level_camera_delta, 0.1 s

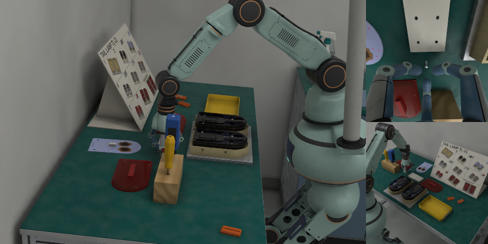R -12 843 1642, 1 100 0, 80 -1 -60, 24, tips 0 -20 132, 17 10 133, -17 10 133. Base. Camera 871, 3 40 91, 100 -6 0

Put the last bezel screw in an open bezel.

R500516500500500500501t500500500i500500500m500500500 B500500500
